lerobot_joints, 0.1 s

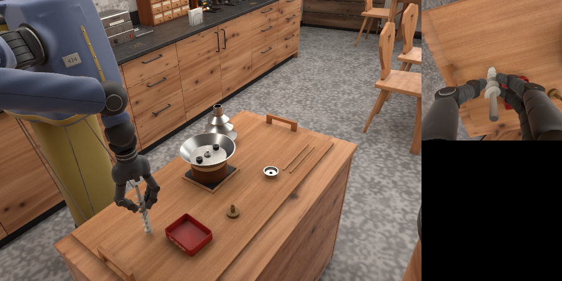R joints 114 50 -126 116 -68 5 88, 681 -333 160, 1 0 -100, 44 90 1, 16, tips 0 -21 177, 15 17 178, -15 18 178. Torso joints 716. Base. Camera 1296 -821 863, -47 69 -55, 85 51 -8
{"j1.pos": 113.9, "j2.pos": 50.2, "j3.pos": -126.2, "j4.pos": 115.6, "j5.pos": -67.6, "j6.pos": 5.4, "j7.pos": 87.7, "grip.pos": 11, "thumb_x.pos": 0.0, "thumb_y.pos": -21.3, "thumb_z.pos": 176.5, "index_x.pos": 15.2, "index_y.pos": 17.4, "index_z.pos": 178.1, "middle_x.pos": -15.2, "middle_y.pos": 17.6, "middle_z.pos": 178.1, "t1.pos": 715.8, "forward.pos": 0.0, "left.pos": 0.0, "turn_left.pos": 0.0}

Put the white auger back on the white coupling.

{"j1.pos": 115.0, "j2.pos": 49.3, "j3.pos": -124.8, "j4.pos": 116.1, "j5.pos": -69.1, "j6.pos": 7.0, "j7.pos": 89.1, "grip.pos": 1, "thumb_x.pos": 0.0, "thumb_y.pos": -18.0, "thumb_z.pos": 175.5, "index_x.pos": 15.2, "index_y.pos": 14.2, "index_z.pos": 177.1, "middle_x.pos": -15.2, "middle_y.pos": 15.3, "middle_z.pos": 177.5, "t1.pos": 715.9, "forward.pos": 0.0, "left.pos": 0.0, "turn_left.pos": 0.0}
